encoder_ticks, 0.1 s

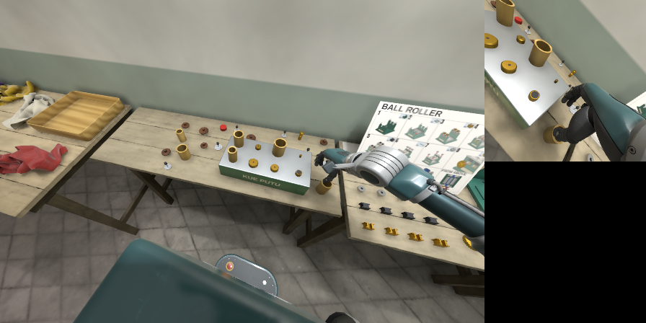R joints 67 61 -81 119 52 -55 42, 509 -137 117, 0 1 -100, 91 41 1, 54, tips 15 12 125, 24 81 126, 7 81 125, -10 40 66, -21 39 59. Torso joints 708. Base. Camera 120 22 618, 53 21 -82, 36 -93 0
2813,2740,1129,3400,2636,1419,2520,54,15,12,125,24,81,126,7,81,125,-10,40,66,-21,39,59,708,0,0,2048

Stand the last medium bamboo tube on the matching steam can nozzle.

2770,2783,1122,3385,2608,1473,2514,53,15,13,125,24,81,126,7,81,125,-10,40,66,-21,39,59,708,0,0,2048
